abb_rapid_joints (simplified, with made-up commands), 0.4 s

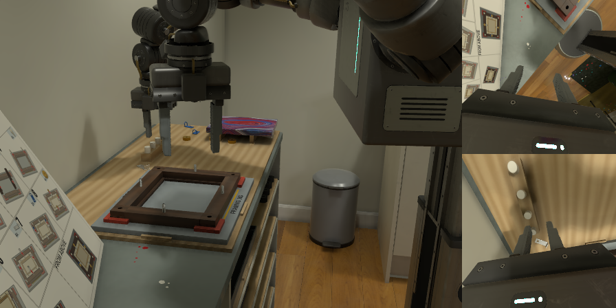R joints 103 34 -126 86 -65 11 59, 571 -351 81, -1 -5 -100, -99 15 1, 30. L joints 132 33 -123 134 -61 19 112, 398 234 237, 0 0 -100, -96 -28 0, 62. Torso joints 801. Base. Camera 301 968 472, 5 -95 -32, -100 -5 1
T_ROB_R: MoveAbsJ [103.0,34.4,-125.5,85.9,-65.5,11.4,59.0], v10, fine, tool0;
T_ROB_R: g_MoveTo 30.4;
T_ROB_L: MoveAbsJ [132.0,33.4,-123.3,134.2,-60.5,19.4,111.8], v10, fine, tool0;
T_ROB_L: g_MoveTo 61.7;
Set_torso [801.2];
Set_base [0.0,0.0,0.0];

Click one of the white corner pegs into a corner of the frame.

T_ROB_R: MoveAbsJ [101.7,36.8,-125.4,79.5,-63.4,14.3,51.4], v100, fine, tool0;
T_ROB_L: MoveAbsJ [132.0,33.3,-123.3,134.3,-60.5,19.3,111.9], v10, fine, tool0;
